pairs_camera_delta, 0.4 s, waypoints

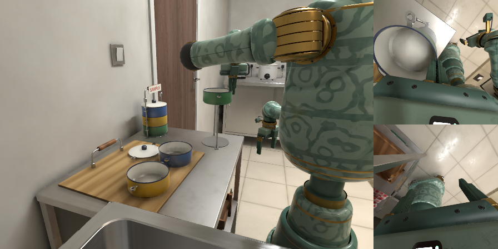R 414 127 1138, 0 95 31, 81 -19 56, 110. L 201 -146 972, 0 95 31, 100 1 -4, 3. Base. Camera 1251, 0 -95 -31

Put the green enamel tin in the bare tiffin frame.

R: position x=+0 y=+0 z=+0 | L: position x=+0 y=+133 z=+44 rotation rx=+0.0 ry=-0.2 rz=+0.5 grip=-3 | base forward=+0 left=+0 turn_left=+0.0
